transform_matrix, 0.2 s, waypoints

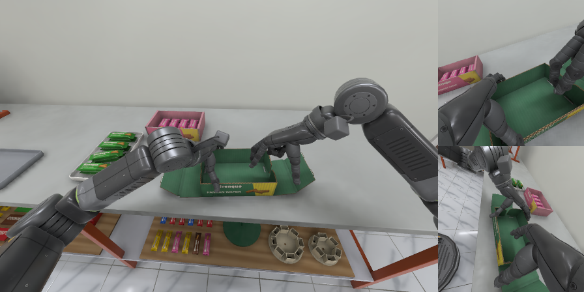R 489 -110 890, -21 5 -98, 51 86 -7, 96, tips 17 -11 124, 23 103 125, 6 102 125, -10 40 66, -21 39 59. L 539 31 831, 0 -40 -91, -100 0 0, 96, tips 16 35 107, 21 -130 107, 4 -129 110, -12 -130 105, -31 -126 82. Base. Head 4 28. Camera 202 6 1221, 75 6 -66, 7 -100 -2
right matrix: -0.836 0.506 -0.214 0.489 0.508 0.860 0.049 -0.110 0.208 -0.068 -0.976 0.890; gripper: 0.096; thumb: 0.017 -0.011 0.124; index: 0.023 0.103 0.125; middle: 0.006 0.102 0.125; ring: -0.010 0.040 0.066; little: -0.021 0.039 0.059
left matrix: 0.002 -1.000 0.002 0.539 -0.914 -0.003 -0.405 0.031 0.405 -0.001 -0.914 0.831; gripper: 0.096; thumb: 0.016 0.035 0.107; index: 0.021 -0.130 0.107; middle: 0.004 -0.129 0.110; ring: -0.012 -0.130 0.105; little: -0.031 -0.126 0.082
base: 0.000 0.000 0.000
head: 0.069 0.489

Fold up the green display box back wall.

right matrix: -0.836 0.506 -0.214 0.489 0.508 0.860 0.049 -0.111 0.209 -0.068 -0.976 0.890; thumb: 0.015 -0.009 0.124; index: 0.023 0.102 0.125; middle: 0.006 0.099 0.125
left matrix: 0.000 -1.000 -0.003 0.538 -0.914 0.001 -0.406 0.030 0.406 0.003 -0.914 0.827; thumb: 0.015 0.031 0.110; index: 0.021 -0.126 0.109; middle: 0.004 -0.128 0.110; ring: -0.012 -0.129 0.105; little: -0.031 -0.125 0.084
